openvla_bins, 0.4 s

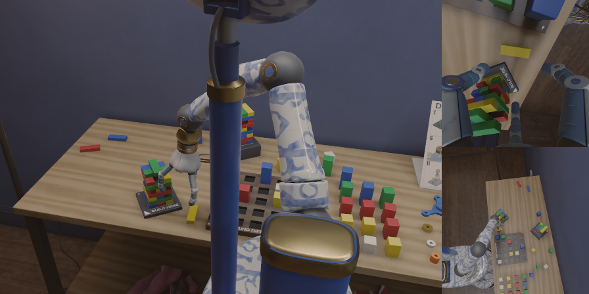R -116 130 1304, -13 84 53, -48 42 -77, 100, tips 0 -58 147, 50 29 147, -50 29 147. Base. Camera 915, 0 -84 -54

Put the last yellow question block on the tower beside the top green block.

131 162 148 129 130 127 180 128 128 128 128 128 128 128 128 128 128 128 128
